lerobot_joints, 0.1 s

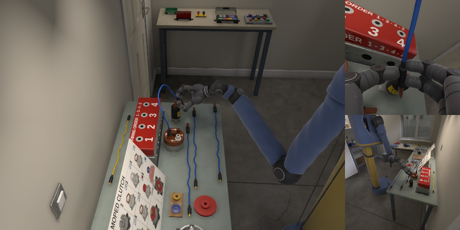R joints 13 7 114 111 -48 -58 68, 74 -992 183, 23 -82 -53, -78 -48 41, 6, tips 0 -15 157, 15 13 159, -15 14 159. Torso joints 923. Base. Camera 1105 -270 1193, -60 -44 -66, -59 81 -1
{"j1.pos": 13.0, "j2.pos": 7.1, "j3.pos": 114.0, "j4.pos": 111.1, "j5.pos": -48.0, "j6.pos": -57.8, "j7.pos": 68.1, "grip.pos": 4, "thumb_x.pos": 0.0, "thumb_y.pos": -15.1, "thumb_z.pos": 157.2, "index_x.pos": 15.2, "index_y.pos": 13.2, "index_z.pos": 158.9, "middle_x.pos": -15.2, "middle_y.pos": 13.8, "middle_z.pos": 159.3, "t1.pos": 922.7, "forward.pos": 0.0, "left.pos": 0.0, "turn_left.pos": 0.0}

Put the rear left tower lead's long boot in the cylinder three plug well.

{"j1.pos": 15.5, "j2.pos": 9.5, "j3.pos": 117.2, "j4.pos": 107.1, "j5.pos": -59.4, "j6.pos": -46.2, "j7.pos": 77.8, "grip.pos": 0, "thumb_x.pos": 0.0, "thumb_y.pos": 5.8, "thumb_z.pos": 143.7, "index_x.pos": 15.2, "index_y.pos": -4.7, "index_z.pos": 149.3, "middle_x.pos": -15.2, "middle_y.pos": -5.0, "middle_z.pos": 148.8, "t1.pos": 922.5, "forward.pos": 0.0, "left.pos": 0.1, "turn_left.pos": 0.0}
